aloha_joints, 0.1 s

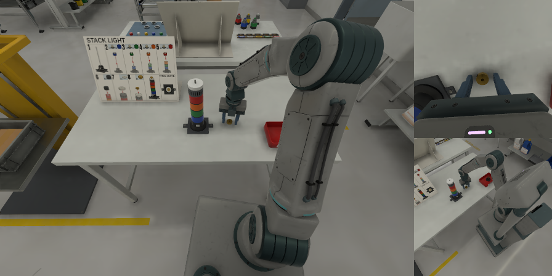R joints 2 29 22 108 -14 46 29, 520 130 796, -1 1 -100, -2 -100 -1, 47. Torso joints 372. Base. Head 9 54. Camera -5 161 1373, 58 9 -81, 15 -99 0
[0.035, 0.504, 0.390, 1.891, -0.250, 0.799, 0.504, 0.43, 0.372, 0.000, 0.000, 0.000, 0.151, 0.948]

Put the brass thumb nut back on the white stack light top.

[0.035, 0.504, 0.391, 1.891, -0.249, 0.799, 0.504, 0.17, 0.372, 0.000, 0.000, 0.000, 0.151, 0.948]
